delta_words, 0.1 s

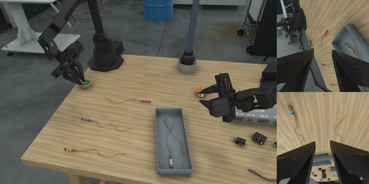R -253 487 694, 52 84 -13, 27 -1 96, 21. L 198 468 546, -61 49 62, 19 86 -48, 26. Camera 629, -2 62 78, 100 4 0

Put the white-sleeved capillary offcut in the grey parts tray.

R away 2 close 1 L right 0 tipaway 0 close 1
